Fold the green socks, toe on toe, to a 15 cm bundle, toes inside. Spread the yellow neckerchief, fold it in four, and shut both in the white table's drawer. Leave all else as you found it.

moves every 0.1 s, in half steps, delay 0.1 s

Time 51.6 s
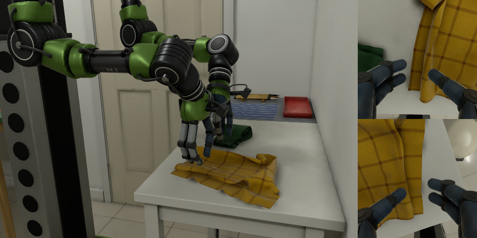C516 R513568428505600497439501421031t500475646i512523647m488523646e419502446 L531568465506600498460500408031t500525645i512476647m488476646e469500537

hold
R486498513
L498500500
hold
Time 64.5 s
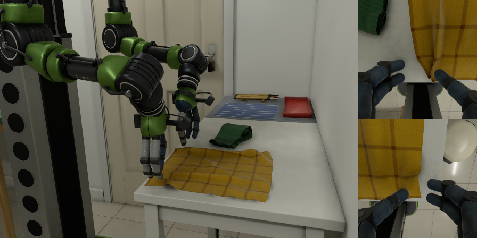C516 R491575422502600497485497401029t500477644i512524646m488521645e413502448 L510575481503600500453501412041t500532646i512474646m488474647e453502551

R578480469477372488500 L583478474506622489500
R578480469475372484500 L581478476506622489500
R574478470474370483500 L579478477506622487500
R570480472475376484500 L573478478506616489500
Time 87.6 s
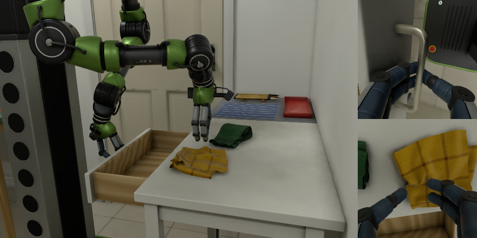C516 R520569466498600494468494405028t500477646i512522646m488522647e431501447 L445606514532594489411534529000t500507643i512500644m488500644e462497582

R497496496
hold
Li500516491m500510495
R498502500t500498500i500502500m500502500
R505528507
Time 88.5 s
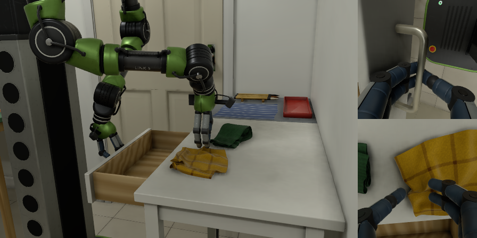C516 R522576467499600498468498405032t500475646i512524646m488524647e432501447 L445606514532594489411534529000t500507643i512500644m488500644e462497582

hold
R498508498502500498500
hold
hold
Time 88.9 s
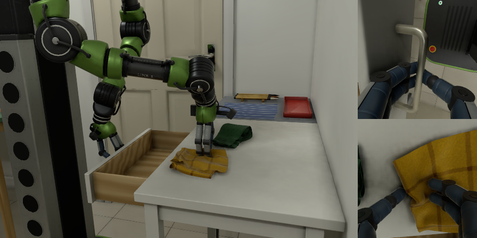C516 R522582468499600498468498405032t500475646i512524646m488524646e435501447 L445606514532594489411534529000t500507643i512500644m488500644e462497582

hold
Rt500505500i500496501m500496501
Ri500496500m500496500
Rt500505500i500495500m500496500
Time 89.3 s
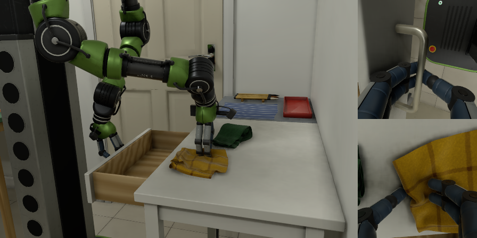C516 R522582468499600498468498405029t500477646i512523647m488523646e435501447 L445606514532594489411534529000t500507643i512500644m488500644e461497582

Rt500505500i500495500m500495500
Rt500505500i500495500
R496504501t500505500i500495500
Rt500505500i500495500m500496500
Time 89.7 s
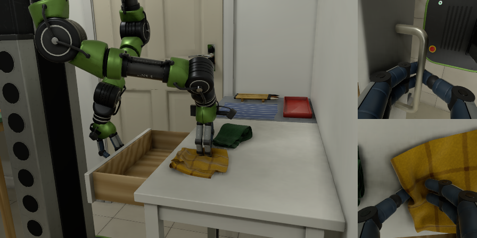C516 R522582468500600498468498405019t500483646i512519647m488519646e435501447 L445606514532594489411534529000t500507643i512500644m488500644e462497582

Rt500505500i500495500m500496500
Rt500505500i500495500
Rt500506500i500495500m500496501
Rt500506500i500495500 Lt500480489m500509496
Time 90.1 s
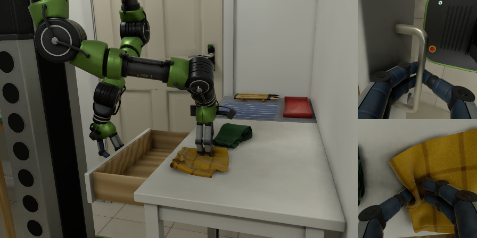C516 R522582468500600498468498405010t500488646i512515646m488516646e435501447 L445606514532594489411534529000t500507643i512500644m488500644e462497582

Rt500506500i500495500m500496501
Rt500506500i500495500m500495500
Rt500507499i500494500m500501500
Rm500501500
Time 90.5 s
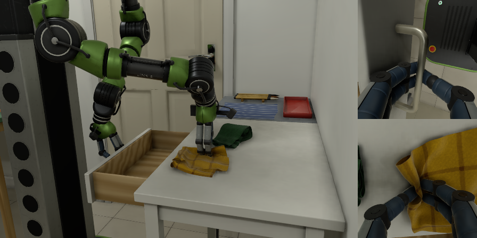C516 R522582468500600498468498405003t500493647i512512647m488513647e435501447 L445606514532594489411534529000t500507643i512500645m488500645e461497582

Rt500510495i500492497m500493498
Rt500519489i500485493m500485494 Li500517490m500510495
Rt500526483i500478489m500479491
hold
hold
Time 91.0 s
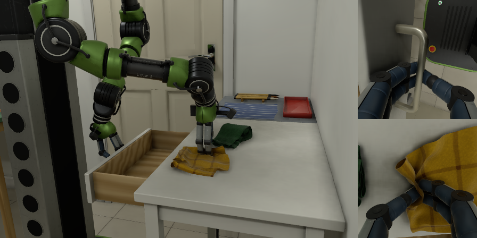C516 R523582468500600499468499405000t500497645i512510646m488511646e435501447 L445606514532594489411534529000t500507643i512500645m488500645e461497582

R491470487
R487436476
R483404465t500522486m500482492
R478390459
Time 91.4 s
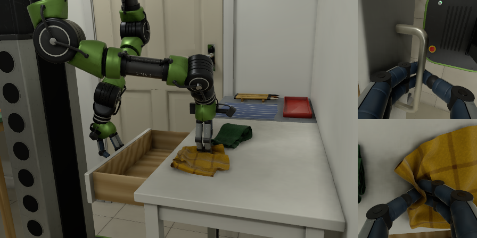C516 R522579467500600499468499405000t500498644i512510646m488511646e433501447 L445606514532594489411534529000t500507643i512500644m488500645e461497582

R467388455
R454390454
R442394454
R431402458
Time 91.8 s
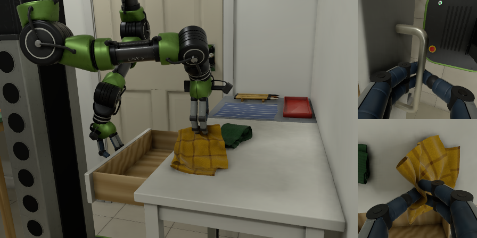C516 R518561460500600499468499405000t500498644i512510646m488510646e425502446 L445606514532594489411534529000t500507643i512500644m488500645e461497582

R415422471498500502500
R400448487
R385476504496500503500
R372494514496500503500
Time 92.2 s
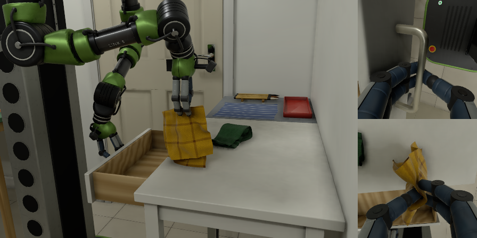C516 R505547455500600499468499405000t500498644i512510646m488510646e414502446 L445606514532594489411534529000t500507643i512500644m488500645e461497582

R366506522494500503500
R364512526
R374520524496500503500
R390532521496500501500
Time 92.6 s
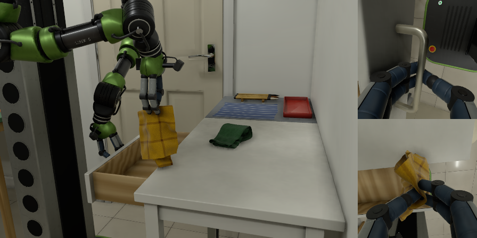C516 R484547457499600496468496405000t500498644i512510646m488510646e394499447 L445606514532594489411534529000t500507643i512500644m488500645e461497582

R419556515496500501500
R447580510496500501500
R469600508496500503500
R483608507496500503500
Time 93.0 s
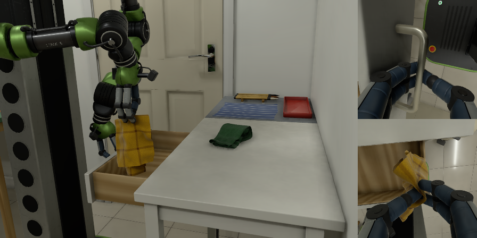C516 R469555460498600494468494405000t500498644i512510646m488510646e379494445 L445606514532594489411534529000t500507643i512500645m488500645e461497582

R491606516496500503500
R500600531496500501500
R511592549496500501500
R518586562496500501500
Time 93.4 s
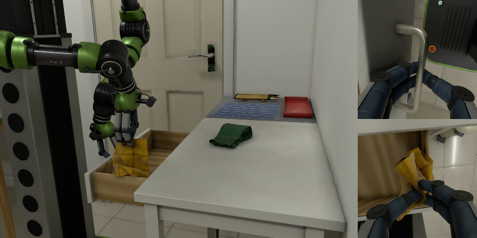C516 R467573463496600492468491406000t500498644i512510646m488510646e381495442 L445606514532594489411534529000t500507643i512500645m488500645e461497582

R522582571496500501500
R523580575496500501500
R523578577
R523576577498500500500
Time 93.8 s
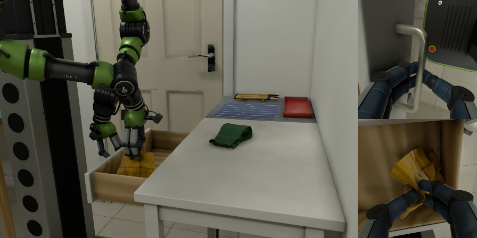C516 R471587474495599488468488406000t500498644i512510646m488510646e392498437 L445606514532594489411534529000t500507643i512500645m488500645e461497582

R522572573496500501500 Lt500479488m500509496
R521570569496500501500
R521564565494500501500
R520558559 Lm500514492
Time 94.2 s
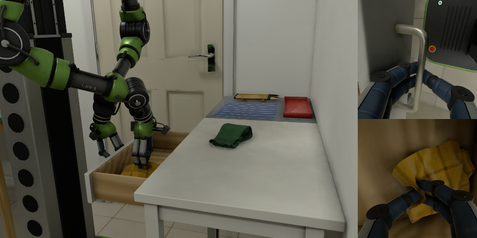C516 R475600486495599486468485406000t500498644i512510646m488510646e406501439 L445606514532594489411534529000t500507643i512500645m488500645e461497582

R512538542496500501500
hold
hold
R498500500
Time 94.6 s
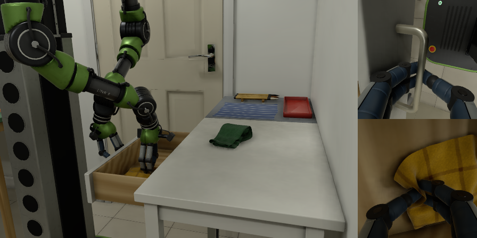C516 R478607494494598483469482407000t500498644i512510646m488510646e416502445 L445606514532594489411534529000t500507643i512501644m488501645e461497582

hold
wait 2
Rt500518489i500483492m500485493
Rt500503496i500494496m500495497
Rt500485501i500507500m500507501
